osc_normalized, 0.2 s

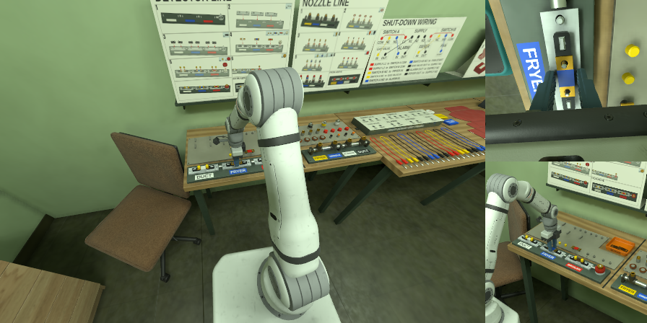R 579 82 26, 0 0 -100, 100 4 0, 27. Camera 3 138 627, 69 -11 -72, -15 -99 0

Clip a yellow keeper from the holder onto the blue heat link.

[0.007, -0.001, 0.066, 0.000, 0.000, 0.000, 0.57]
